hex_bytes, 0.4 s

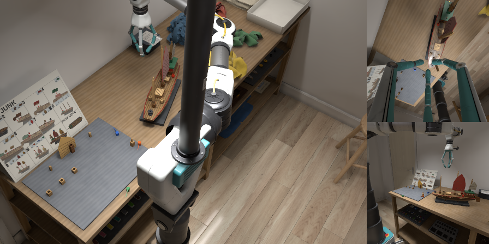R -120 1172 1403, 2 100 -1, 84 -3 -54, 25, tips 0 -19 199, 16 10 199, -16 10 200. Base. Camera 1524, 3 76 65, 100 -5 0

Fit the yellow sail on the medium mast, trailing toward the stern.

28C6E99A2836802B55DA8800800800800800800800800800800800800
